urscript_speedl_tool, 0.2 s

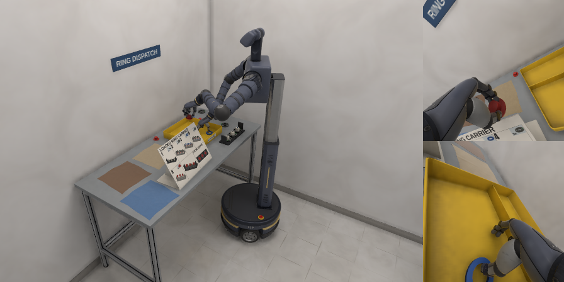R -76 1225 2197, -3 100 0, -98 -3 -20, 70, tips 15 4 124, 23 89 125, 7 89 125, -10 41 66, -22 39 59. L -157 919 1890, -13 99 5, 93 14 -35, 20, tips 15 -28 124, 24 -61 126, 6 -64 125, -10 -43 56, -22 -42 51. Base. Camera 1246, 0 51 86, 100 0 0

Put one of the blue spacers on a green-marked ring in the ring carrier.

speedl(in_tool([0.001, 0.003, 0.001, 0.00, 0.00, 0.00]), a=5) # right
rq_move(69) # right
set_thumb([0.000, 0.000, 0.000]) # right
set_index([0.000, 0.000, 0.000]) # right
set_middle([0.000, 0.000, 0.000]) # right
set_ring([0.000, 0.000, 0.000]) # right
set_little([0.000, 0.000, 0.000]) # right
speedl(in_tool([0.000, 0.000, 0.000, 0.00, 0.00, 0.00]), a=5) # left
rq_move(242) # left
set_thumb([0.000, 0.000, 0.000]) # left
set_index([0.000, 0.000, 0.000]) # left
set_middle([0.000, 0.000, 0.000]) # left
set_ring([0.000, 0.000, 0.000]) # left
set_little([0.000, 0.000, 0.000]) # left
set_base([0.000, 0.000, 0.00])
